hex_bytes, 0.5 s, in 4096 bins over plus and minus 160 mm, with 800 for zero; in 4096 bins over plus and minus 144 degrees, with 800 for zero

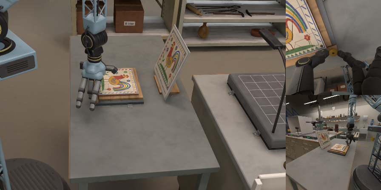R -152 952 1328, 0 100 0, -21 0 -98, 25, tips 0 -26 176, 30 126 155, 0 22 179, -30 126 155. Base. Camera 1013, 4 58 81, 100 -7 0

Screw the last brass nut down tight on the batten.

7F78027CE7FE7FF6A5D0B8007E480D80080080080086E7F2800800800800800800
